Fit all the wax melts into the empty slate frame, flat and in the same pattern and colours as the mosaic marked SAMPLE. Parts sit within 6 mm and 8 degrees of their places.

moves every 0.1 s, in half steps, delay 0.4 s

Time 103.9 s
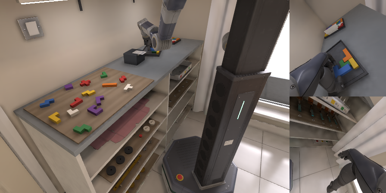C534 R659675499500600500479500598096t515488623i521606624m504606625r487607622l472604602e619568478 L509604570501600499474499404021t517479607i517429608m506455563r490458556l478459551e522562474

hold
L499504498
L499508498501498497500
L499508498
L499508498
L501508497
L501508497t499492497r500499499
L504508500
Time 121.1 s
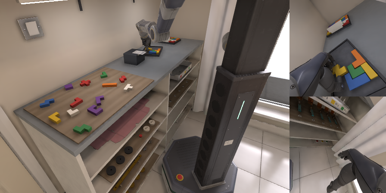C534 R659675499500600500479500598096t515488623i521606624m504606625r487607622l472604602e619568478 L506608582502600499476499403022t516478606i517429608m506455563r490458556l478459551e520553485

L501500497
hold
hold
hold
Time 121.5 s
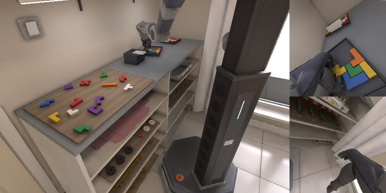C534 R659675499500600500479500598096t515488623i521606624m504606625r487607622l472604602e619568478 L506610582502600499476499403022t516478606i517429608m506455563r490458556l478459551e520554485

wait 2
Lt500496499i500505499
Lt501500500i500501500
Lt500502500i500499500
Lt500503500i500497500
Lt498504500i500496500
Lt499505501i499494500m500501503r500501502l500501501
Lt499503500i499496499m500501507r501503503l501502505
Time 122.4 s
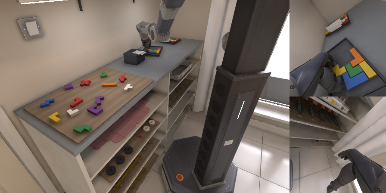C534 R659675499500600500479500598096t515488623i521606624m504606625r487607622l472604602e619568478 L506610582502600499476499403022t516478607i517429608m506455563r490458556l478459551e520554485

Lt500501500m500502507r500501506l501502505
Lm500501507l501502504
Lr500501503l500500504
Lm500499503r500500502
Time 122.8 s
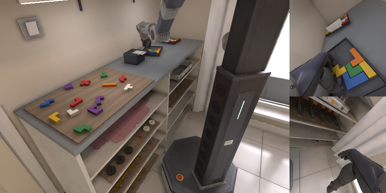C534 R659675499500600500479500598096t515488623i521606624m504606625r487607622l472604602e619568478 L506610582502600499476499403029t515483607i516424608m506455564r490458556l478459551e520554485

Lr500500502l500500503
Lm500500501r500500502
Lr500500502
hold
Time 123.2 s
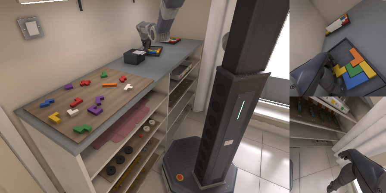C534 R659675499500600500479500598096t515488623i521606624m504606625r487607622l472604602e619568478 L506610582502600499476499403030t515484607i516422607m506457572r490460562l479461557e520554485

L499490498t501495499i500505500r500499501
L499476498501500502500
L496458491501502502500
L490444478501506502500t501497500i501505500
L475434463502508504500
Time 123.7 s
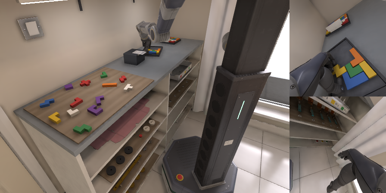C534 R659675499500600500479500598096t515488623i521606624m504606625r487607622l472604602e619568478 L506610582502600499476499403030t515484607i516422607m506457574r490460565l478461560e520554485

L464436444502514504500t500498500
L453444432500518504500t500498500
L447456423500518504500t500498500
L443470419502518504500t500499500i500502500
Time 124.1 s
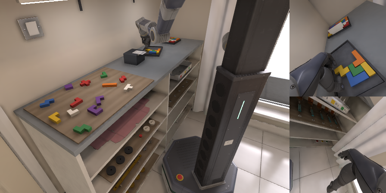C534 R659675499500600500479500598096t515488623i521606624m504606625r487607622l472604602e619568478 L505602580500600500475500403022t517479606i517427607m506457574r490460566l478461560e520555483

L439482416501520502500i499500500
L438490414499520503500
L440496413500520504500
L439500412502520504500
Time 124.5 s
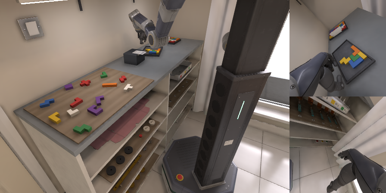C534 R659675499500600500479500598096t515488623i521606624m504606625r487607622l472604602e619568478 L495590566496600501463500407018t517476606i517430607m506457574r490460566l478461560e517559476

L437500413502518504500
L438500414502518504500
L438500414502520504500
L440502413502520504500
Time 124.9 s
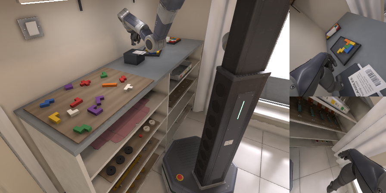C534 R659675499500600500479500598096t515488623i521606624m504606625r487607622l472604602e619568478 L481587548494600503450500413017t517476606i517431607m506457574r490460566l478461560e512562469

L441504415502520504500
L442512417501520502500
L442524417503520501500
L445534418504520503500
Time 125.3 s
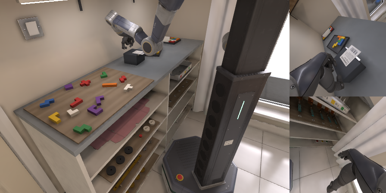C534 R659675499500600500479500598096t515488623i521606624m504606625r487607622l472604602e619568478 L468587528492599507438500422018t517476606i517430607m506457574r490460566l478461560e508563463

L446540422503522505500
L446540422502522504500
L446536422504522503500
L451530426504522503500
